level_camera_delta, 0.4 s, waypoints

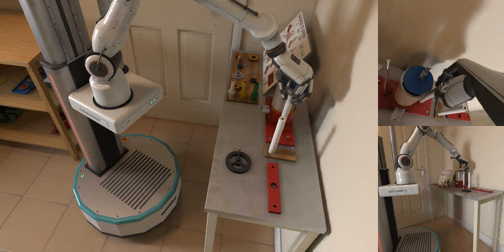R 378 649 789, 3 100 -3, 90 -4 -43, 12, tips 21 51 176, 34 86 178, 8 82 178, -14 61 80, -31 59 72. Base. Camera 1594, -1 71 70, 100 1 0

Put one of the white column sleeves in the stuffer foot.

R500499500500500500506t500497500i499503500m500503500r499500499l501500500 B500500500
